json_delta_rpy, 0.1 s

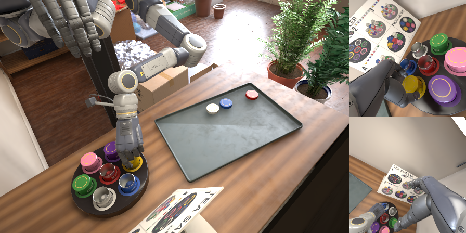R 532 -69 469, 0 0 -100, 100 0 0, 96, tips 15 -12 123, 21 106 124, 4 106 125, -13 107 122, -28 104 102. L 530 -80 65, 3 -1 -100, -90 44 -3, 29, tips 24 -17 124, 14 -76 125, 6 -45 63, -10 -43 56, -22 -42 51. Base. Camera 934 -98 624, -62 29 -73, 49 87 -8

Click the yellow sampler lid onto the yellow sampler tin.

{"left": {"position": {"x": 0.5, "y": -0.1, "z": 1.7}, "rotation": {"roll": 0.5, "pitch": -0.4, "yaw": -0.1}, "grip": 0.15}}
